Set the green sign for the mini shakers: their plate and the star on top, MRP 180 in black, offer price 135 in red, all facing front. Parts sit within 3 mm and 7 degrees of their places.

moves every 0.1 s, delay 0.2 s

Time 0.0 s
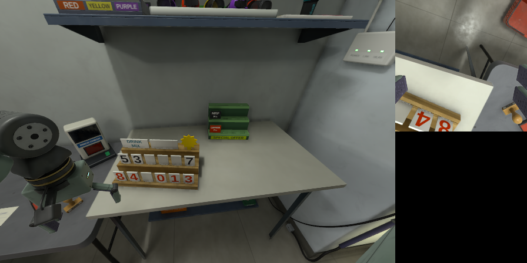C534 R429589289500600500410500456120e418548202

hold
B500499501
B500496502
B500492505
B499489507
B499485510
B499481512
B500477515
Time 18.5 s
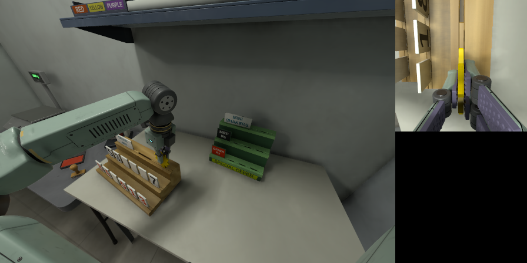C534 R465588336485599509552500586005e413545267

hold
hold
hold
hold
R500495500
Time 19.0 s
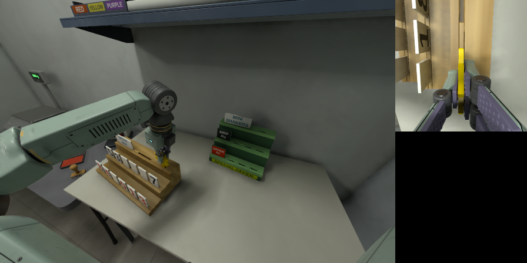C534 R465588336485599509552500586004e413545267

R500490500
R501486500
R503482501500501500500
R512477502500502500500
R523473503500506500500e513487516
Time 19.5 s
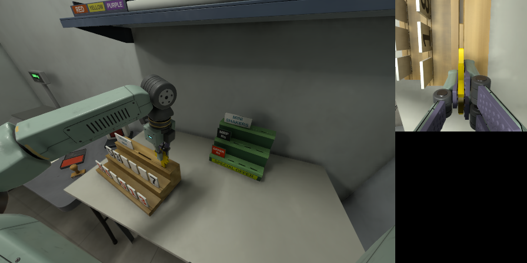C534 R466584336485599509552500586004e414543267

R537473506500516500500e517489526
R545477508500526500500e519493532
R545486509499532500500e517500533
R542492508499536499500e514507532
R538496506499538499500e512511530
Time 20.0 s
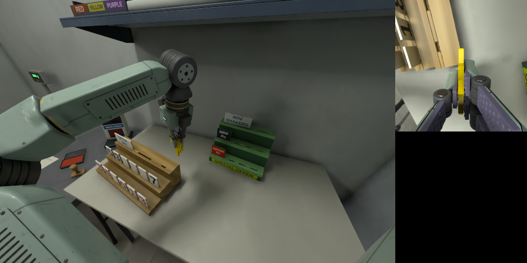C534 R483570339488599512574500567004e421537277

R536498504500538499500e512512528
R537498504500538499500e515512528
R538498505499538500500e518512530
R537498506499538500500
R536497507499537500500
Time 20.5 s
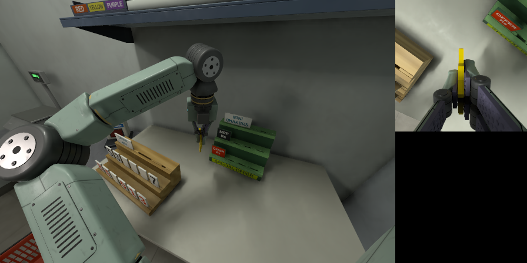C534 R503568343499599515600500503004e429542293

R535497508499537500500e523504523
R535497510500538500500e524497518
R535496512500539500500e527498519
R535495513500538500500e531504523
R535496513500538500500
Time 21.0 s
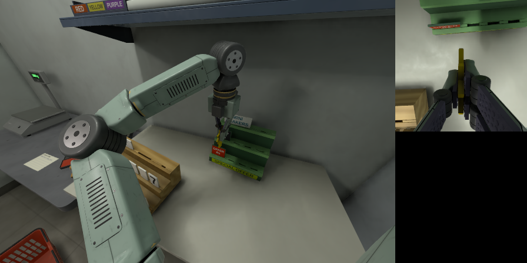C534 R523567348508599510578501438004e441545307

R534496513500538500500
R533495514500538501500e534494513
R534495515500539501500e537491511
R534495515501538500500
R535496516501537500500
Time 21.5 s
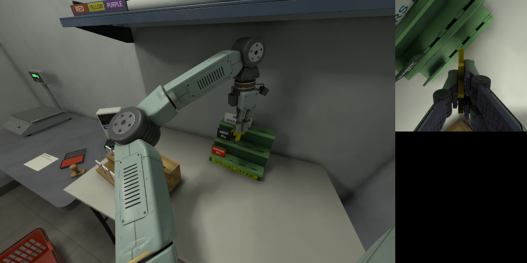C534 R541564355511599502518500402004e460545319

R540496519501535501500
R544495520501531501500
R543495519501522500500
R535497517502511500500
R523499512502504500500
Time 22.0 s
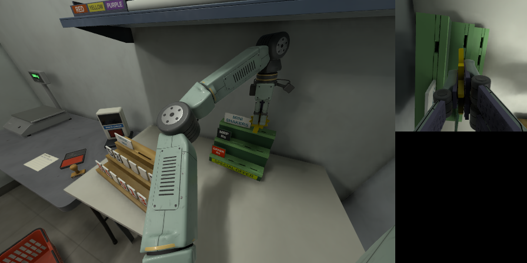C534 R562562365509599494456499410004e487544325

R514501508
R506501504
hold
hold
hold
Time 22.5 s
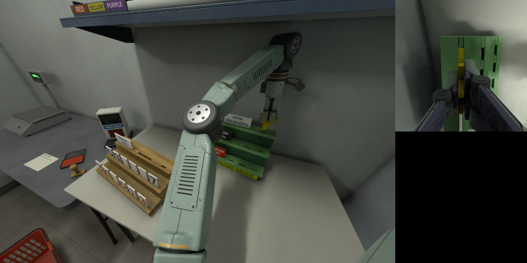C534 R571562370508600495451500413004e503543324

R500503500
R500506500500500499500
R500507500
R500507500
R501506499
R502505499
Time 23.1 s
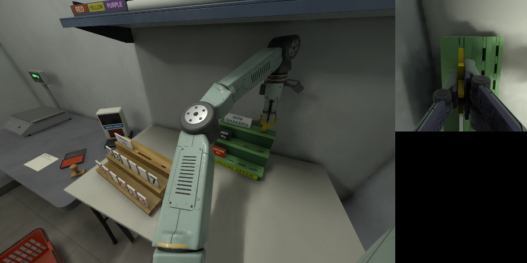C534 R571564370509599496451501413004e501544324

R500504500499500498500
R498505501498500496500
R497506502497500495500
R498505501
R499503500499500498500
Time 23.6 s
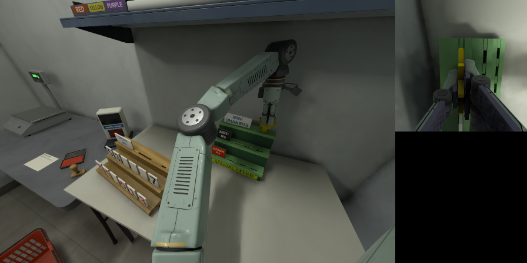C534 R571567370512599494451501413004e499547326

hold
hold
hold
R500500501500500501508
hold
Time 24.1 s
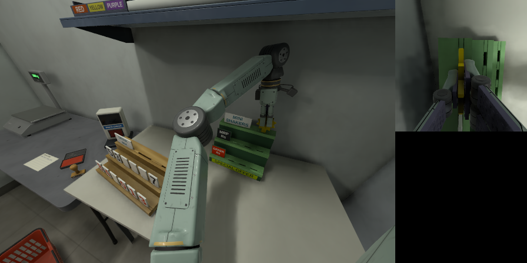C534 R571568370516598492451501413004e496548326

R500500500
R500500500500500500510
R500500500500500500507
hold
hold
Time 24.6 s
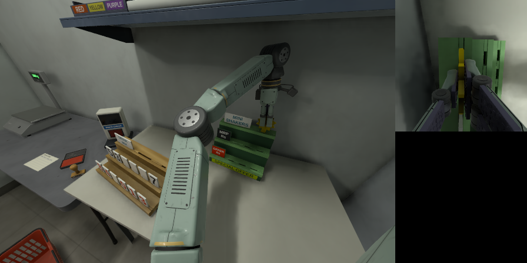C534 R571568370515599492451501413009e497548326

hold
hold
hold
hold
hold
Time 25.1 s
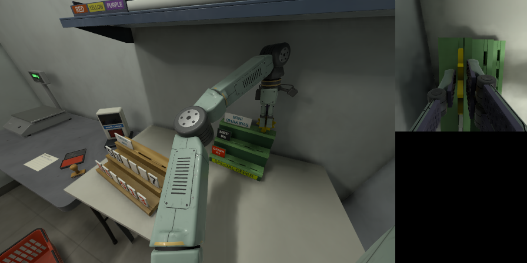C534 R571568370515599492451501413013e497548326

hold
hold
hold
hold
hold
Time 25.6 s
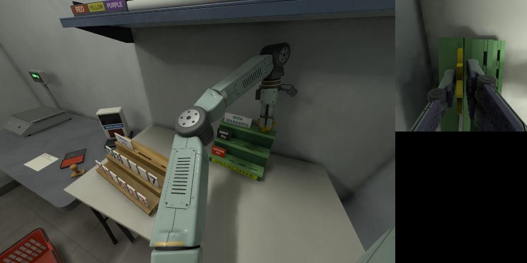C534 R571568370515599492451501413013e497548326

hold
hold
hold
hold
hold
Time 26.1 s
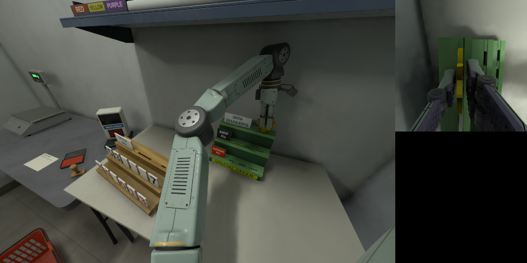C534 R571568370515599492451501413013e497548326

R496498502
R491495505
R483491510
R476487514
R470485517
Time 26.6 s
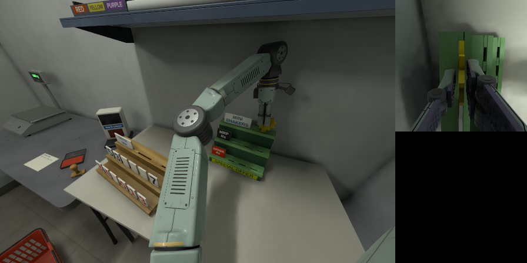C534 R568566372515599492451501413013e496548326

R466484516
R462489509
R459496501500501500511
R453504492500501501500
R449509485501500502500e440501490
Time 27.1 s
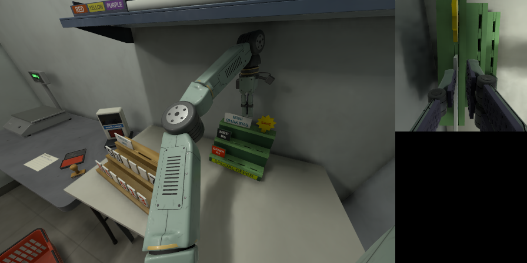C534 R550560378515599492451501413013e490544325

R447513479501500502500e435498483
R445514475501500502500
R446514474500501503500
R445514474500501503500e446499470
R446514474500501503500e449497465
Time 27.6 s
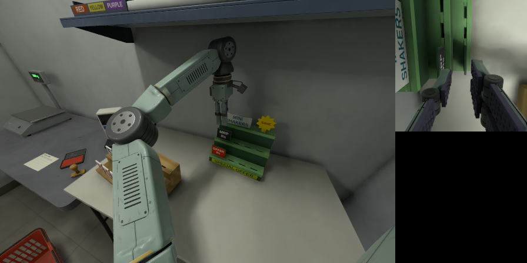C534 R522565368512599495450502413024e459545318

R445514473501501503500
R447515474501500503500e456505463
R446515474501500503500e459499456
R446515474500501503500e463502455
R446515474500501503500e467506456
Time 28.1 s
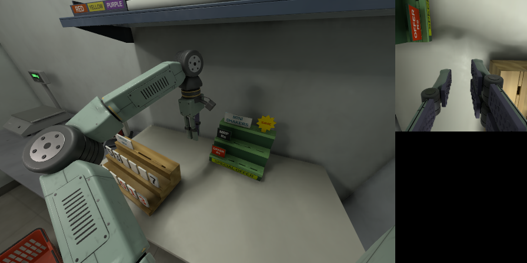C534 R493573353507600498449501414024e431547299

R447515475501501503500e471501450
R448515475501500503500e474503450
R448516474501500503500e477509452
R451517477e483503451
R459516481e489501458
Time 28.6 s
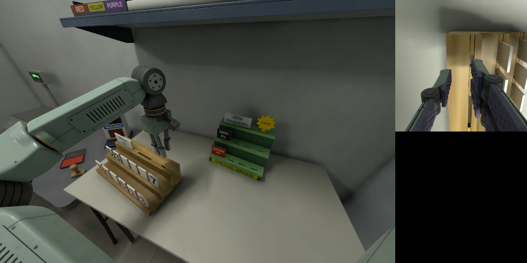C534 R465582339502600500449501414024e414549273

R469513484
R480512490
R489509495
R496505498500500501500
hold
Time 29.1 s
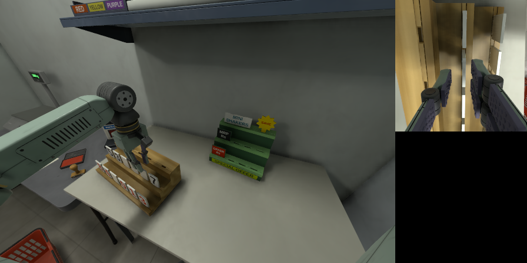C534 R447589330501600500448501414024e408552253

hold
hold
R500504500
R500509500
R500513500
R500513500
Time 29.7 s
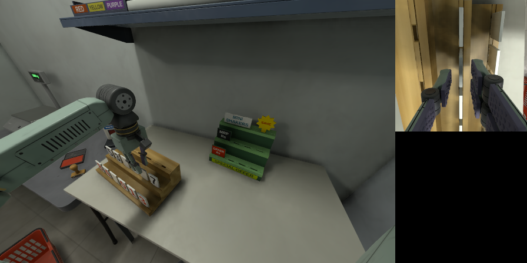C534 R447590330500600500448500415024e407553252

R500511500
R500509500
hold
R500502500
hold
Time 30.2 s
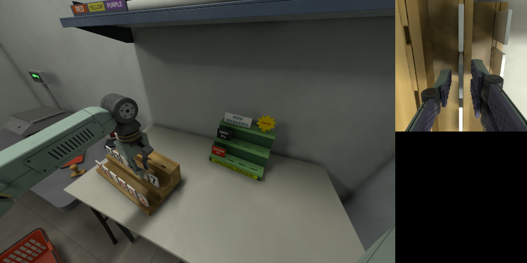C534 R447597330500600500448500414024e406557252

R500500500500500500476
hold
hold
hold
hold
hold
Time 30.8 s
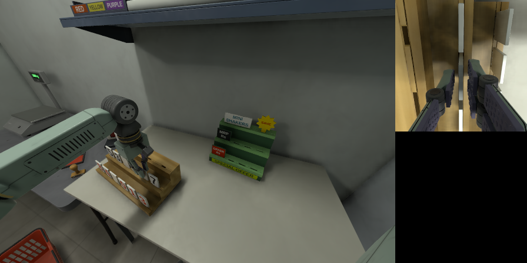C534 R447597330500600500448500414012e406557252

hold
hold
hold
hold
hold
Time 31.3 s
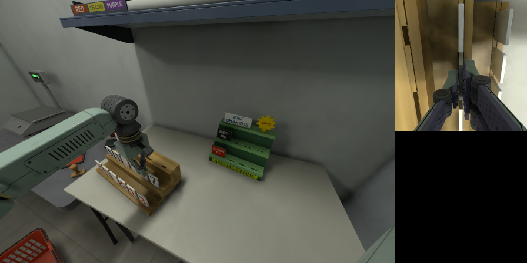C534 R447597330500600500448500414004e406557252

hold
R500495500
R500490500
R500485501
R501481502
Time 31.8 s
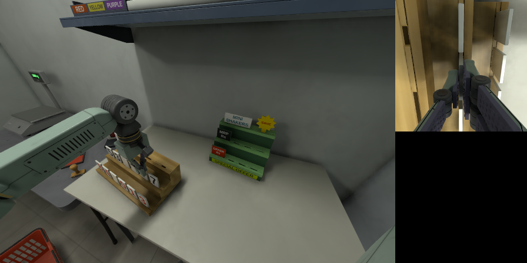C534 R447596330500600500448500414004e406556252

R506474508500498500500
R513466515500494500500
R522462521499484500500
R531463523499473500500
R535472520500467500500
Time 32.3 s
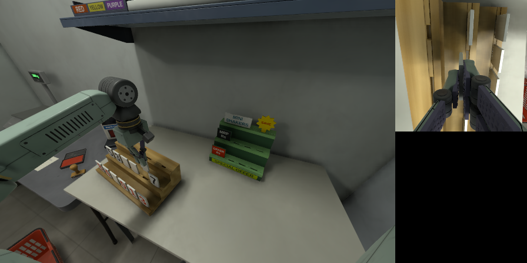C534 R449584334500600500452500412004e409549257

R537480517501463499500e519480523
R536488513501461499500e513495525
R536494510501461499500e511501527
R538496508500461499500e513498525
R540497507500461499500e514498525
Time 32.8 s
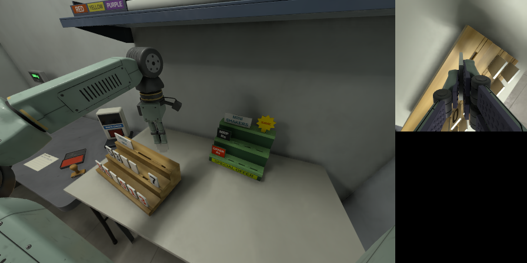C534 R467570344501600500510500401004e420536271

R539498507501460499500e514503527
R538499507501461500500e515501525
R538499506501461499500e518499525
R538499506501461499500e519501526
R539499506501461499500e521500525
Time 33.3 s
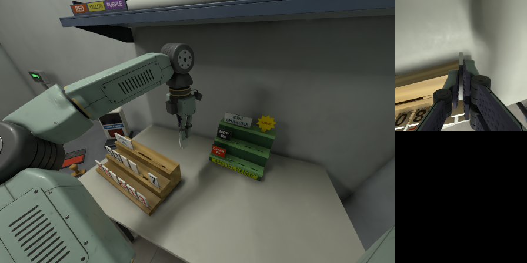C534 R488568348501600502574500433004e428535286

R538498506501461500500e524496523
R538498506501461500500e526498524
R538498507501461500500e528498523
R538499508501461500500e530500523
R538498509501461500500e532502524
